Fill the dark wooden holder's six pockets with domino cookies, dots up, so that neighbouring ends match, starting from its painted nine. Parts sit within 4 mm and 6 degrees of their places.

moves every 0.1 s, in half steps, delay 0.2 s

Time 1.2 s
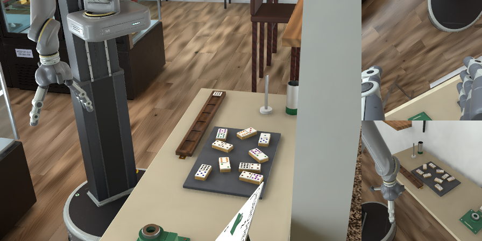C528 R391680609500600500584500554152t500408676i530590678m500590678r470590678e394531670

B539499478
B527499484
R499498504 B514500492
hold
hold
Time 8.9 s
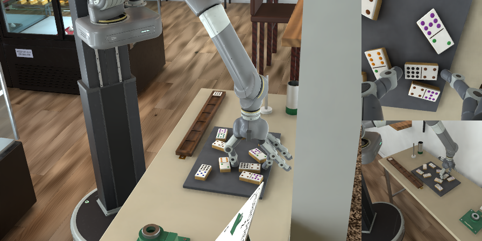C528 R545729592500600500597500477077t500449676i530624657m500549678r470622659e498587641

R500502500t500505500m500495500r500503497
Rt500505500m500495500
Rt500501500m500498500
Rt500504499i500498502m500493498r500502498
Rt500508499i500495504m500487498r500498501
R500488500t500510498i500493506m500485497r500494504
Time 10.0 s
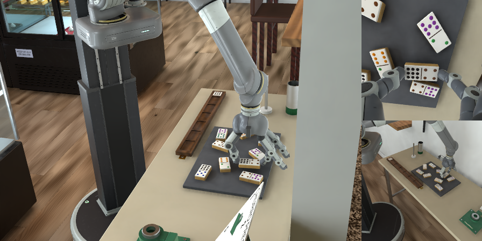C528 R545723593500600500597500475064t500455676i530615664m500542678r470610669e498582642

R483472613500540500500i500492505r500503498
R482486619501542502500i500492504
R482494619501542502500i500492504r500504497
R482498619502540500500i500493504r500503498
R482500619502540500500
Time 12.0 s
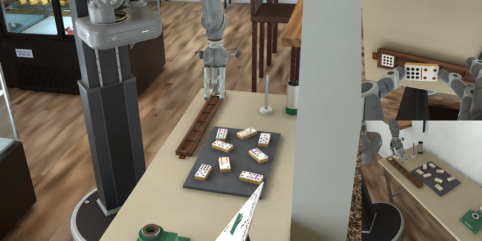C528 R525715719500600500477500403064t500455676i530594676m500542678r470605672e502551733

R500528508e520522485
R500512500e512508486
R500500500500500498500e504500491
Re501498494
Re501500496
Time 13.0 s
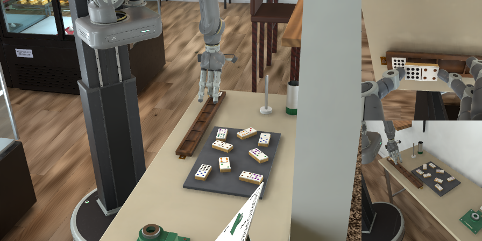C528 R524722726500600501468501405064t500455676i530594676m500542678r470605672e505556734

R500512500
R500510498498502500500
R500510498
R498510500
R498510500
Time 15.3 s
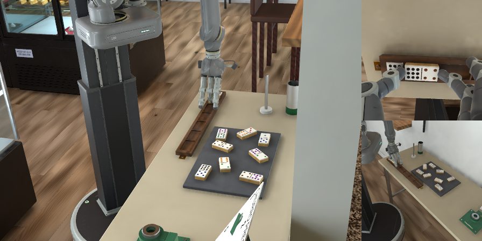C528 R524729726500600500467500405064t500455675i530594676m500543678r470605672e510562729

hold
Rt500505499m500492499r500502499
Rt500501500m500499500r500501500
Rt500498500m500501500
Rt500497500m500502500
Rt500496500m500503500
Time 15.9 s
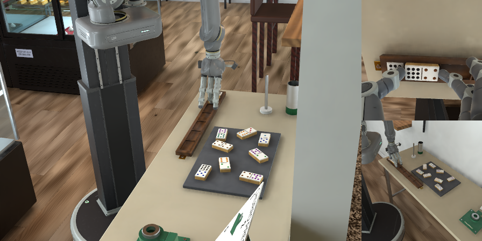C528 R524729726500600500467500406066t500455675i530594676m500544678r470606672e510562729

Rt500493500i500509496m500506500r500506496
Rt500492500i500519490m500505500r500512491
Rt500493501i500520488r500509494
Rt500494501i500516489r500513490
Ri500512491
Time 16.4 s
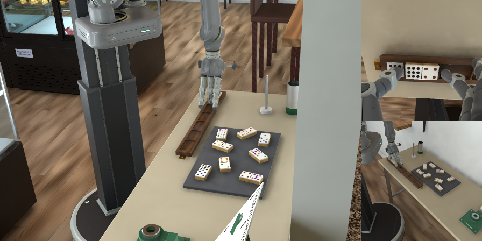C528 R524729726500600500467500405078t500448675i530608670m500550678r470610669e510562729

R498492500i500509493r500509492
R498472500t500499500r500505495
R499446489t500502500r500504496
R500422469t500503500i500501499
R501422440i500501499
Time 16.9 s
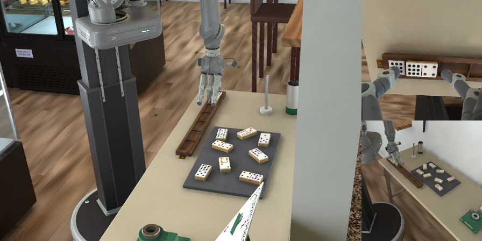C528 R524725726500600500467500405083t500444676i530623658m500550678r470620661e508560731

R500438409
R500462386
R501482376
R498494378
R499498384r500505496
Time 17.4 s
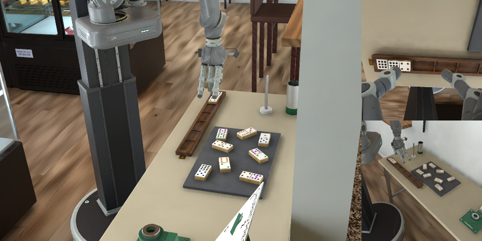C528 R525708700500600500467500405080t500446676i530624657m500550678r470621661e501545720

R498500402
R499500432
R500500461r500501499
R500500484
hold
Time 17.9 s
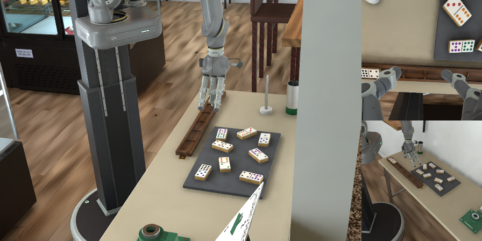C528 R524708678500600500467500405080t500447676i530625657m500550678r470625657e503546705

hold
hold
Rt500499500i500499501m500502500r500498501
Rt500489503i500491508m500512503r500491508
Rt500478504i500479515m500526503r500479515
Rt500467500i500476516m500528501r500474517
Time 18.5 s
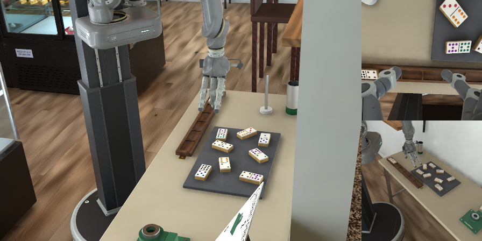C528 R524708677500600500467500405082t500446676i530624658m500552678r470623658e504546704

Rt500472497i500476513m500526497r500479512
Rt500484497i500484507m500516497r500492503
Rt500491498
Rt500495498r500504497
Rt500497499r500504497
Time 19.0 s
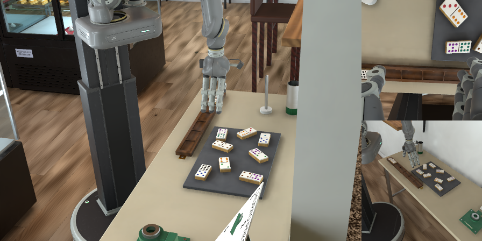C528 R524708677500600500467500405152t500412677i530594677m500588679r470591680e504546704

R499500496t500507499i500491500m500492499r500493497
R501500490t500511500i500487500m500488500r500490497
R501502480t500511500i500488500m500489500
R499504471t500509499i500489500m500489500r500495497
R500504461500502500500t500507499i500488500m500489500r500490499
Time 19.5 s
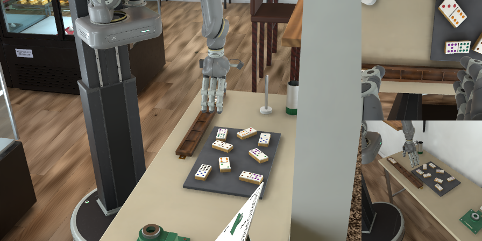C528 R524708676500600500467500405143t500415677i530581678m500582678r470580681e504546703

R502504453500506500500t500506499i500488500m500489500r500488500
R500506444500512500500t500507500i500488500m500489500r500488500
R499508438500514500500t500508500i500488500m500489500r500488500
R501508432500514500500t500508500i500488500m500489500r500488500
R502508428500514500500t500509500i500488500m500489500r500488500e510522468
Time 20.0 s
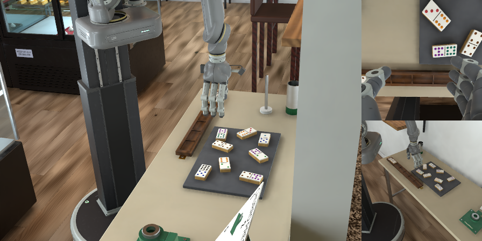C528 R525710663500600500462500408112t500427676i530561678m500563678r470564678e506550694

R499510430500514500500t500510500i500488500m500489500r500488500e510524468
R499512430500514500500t500510500i500488500m500488500r500488500e509526465
R499514430500514500500t500511500i500488500m500488500r500488500e509528463
R501516430498514500500t500511500i500489500m500488500r500488500e509528463
R501518438499514498500t500510500i500495500m500495500r500495500e509530465
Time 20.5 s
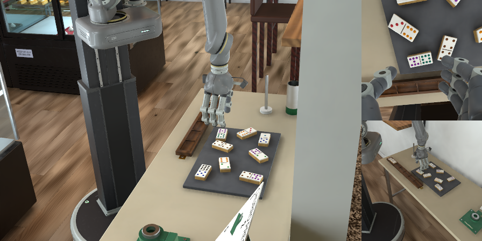C528 R525712646499600500451500413086t500439676i530545678m500548678r470547678e508555687

R499522446500512498500t500511500i500496500m500495500r500495500e508532469
R500524459500510500500t500512500i500498500m500496500r500496500e507530473
R501528473498508500500t500512500
R500526485t500502500i500498500
R500520494t500504499i500497499m500496499r500496499
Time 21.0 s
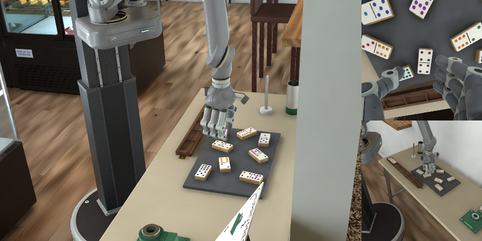C528 R525719629500600500440500420056t500456676i530534678m500536678r470535678e511565677

R500512498t500502500i500500499m500499500r500499500
Rt500506499i500499500m500498500r500499500
R500500502t500503500i500502500m500501500r500501500
Ri500500501m500499500r500499500
Rt500501500i500501500m500501500r500501500
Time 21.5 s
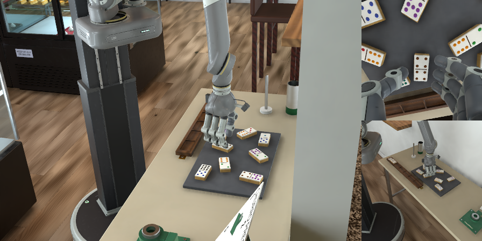C528 R525723628500600500439500421048t500461676i530533677m500533678r470533678e512568675

R500502500
R500506500
R498510500
R498512500
R500512500
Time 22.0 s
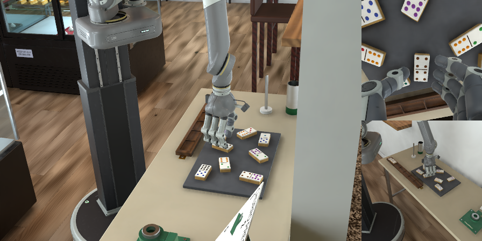C528 R525724628500600500439500421047t500463676i530534678m500534678r470534678e512568675

R500510500500502500500
R500510500
R500510500500500500500
R500510500
R498510500
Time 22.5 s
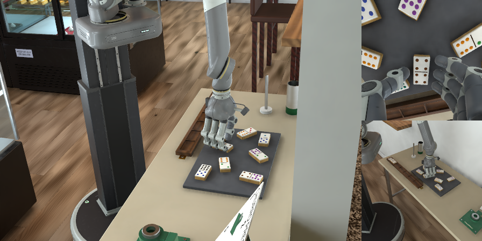C528 R525727628500600500439500421047t500463676i530534678m500534678r470534678e512571673

R498510500t500508500i500492500m500491500r500492500
Rt500501500i500500501m500499500r500499500
R500502500t500505499i500498500m500498499r500498500
R500502500t500505500i500495500m500495500r500496500
Rt500504500i500495500m500495500
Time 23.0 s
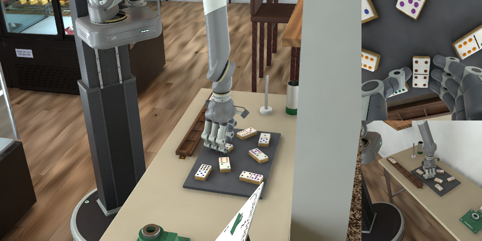C528 R525729628500600500439500421040t500467676i530531678m500530678r470530678e513572672

Rt500504500i500495500m500496500r500495500
Rt500499500i500496500m500499500r500496500
Rt500503499i500499499m500498499r500499499
Rt500507498i500498499m500497499r500498499
R500492500t500511497i500497499m500495499r500497499
R500474500t500509497m500496499
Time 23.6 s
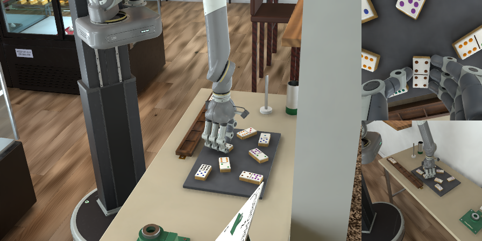C528 R525729628500600500439500421033t500470676i530525678m500526678r470526678e513573672

R498456514500490500500t500509498i500496499m500495499r500496499
R495442536500470500500i500495499
R494444564500450500500
R493460593500434500500
R490476611500426502500
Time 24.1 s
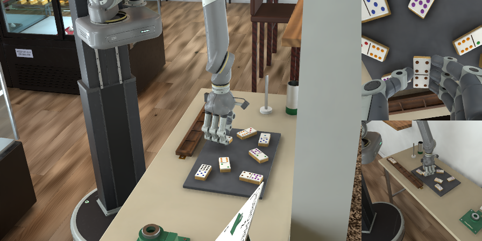C528 R525721631500600500447500415030t500472675i530526678m500526678r470526678e510564675

R491488617501424502500
R490496619501424502500
R488500619502426500500
R490500619502426500500
R491500617502424500500
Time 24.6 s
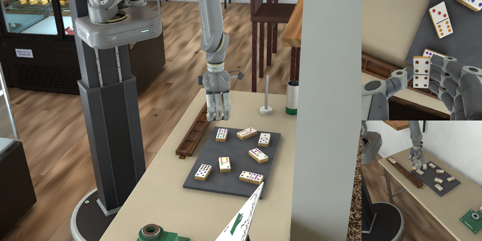C528 R522714664500600499521499402030t500472676i530526678m500526678r470526678e504549685

R490504619502424500500
R489508617500426500500
R489518607500430500500
R491530593502438500500
R494536564502454500500
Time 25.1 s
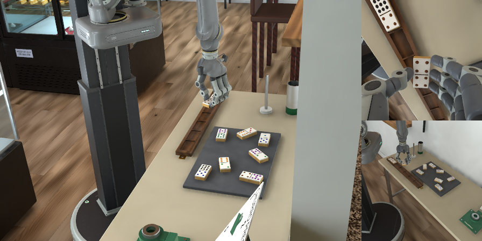C528 R519716696500600500580500440030t500472676i530526678m500526678r470526678e506549701

R498538531500474500500
R499528510
R500512500
R499502498502500500500
hold
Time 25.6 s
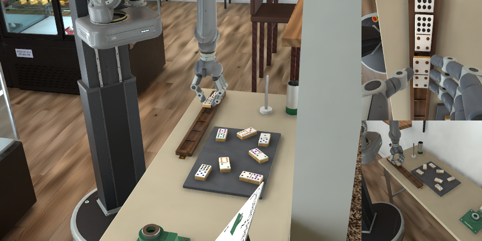C528 R518724708500600500594500466030t500472676i530526678m500526678r470526678e511557707

R500500500
R500502500
R500506500
R500510500
R500512500498500500500
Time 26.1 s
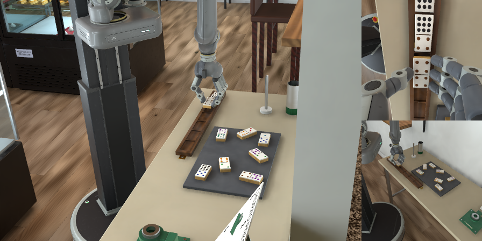C528 R518725708500600501594501467030t500472676i530526678m500526678r470526678e511557706

R500510502
R500510502
R500510500
R500510498
R500508500
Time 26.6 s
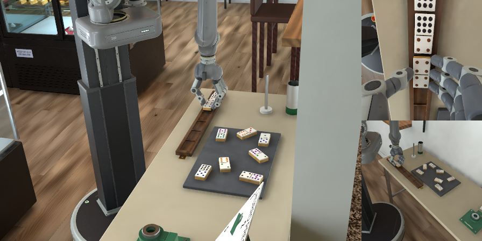C528 R518728709500600500594500467030t500472676i530526678m500526678r470526678e513560707

hold
R498500500
hold
Rt500508498i500496499
Rt500503499i500498500m500498500r500498500
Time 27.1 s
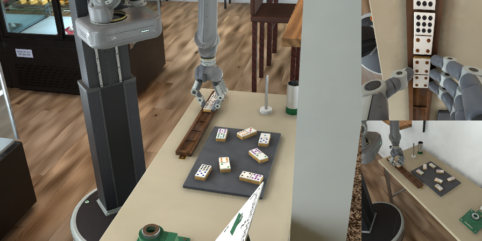C528 R518729708500600500594500467031t500472676i530526678m500526678r470526678e513561706

Rt500499500i500501500m500501500r500501500
Rt500498500i500502500m500502500r500502500
Rt500497500i500503500m500503500r500503500
Rt500496500i500505500m500504500r500504500
Rt500495500i500508500m500507500r500505500
Rt500496500i500508500m500507500
Rt500497500i500507500m500506500r500503500
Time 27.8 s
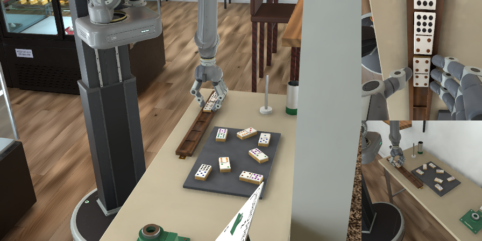C528 R518729708500600500594500467040t500467676i530530678m500530678r470531678e513561706

Ri500502500m500502500
Ri500499500
R500488500m500499500
R500470498
R503452482500494500500i500499500m500499500
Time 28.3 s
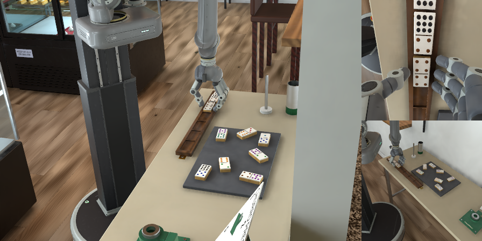C528 R518728708500600500594500467048t500464676i530535678m500535678r470534678e513560706

R508440461500484500500
R513446431500476500500
R518462404500468500500
R522480388502466500500
R523492384502466500500
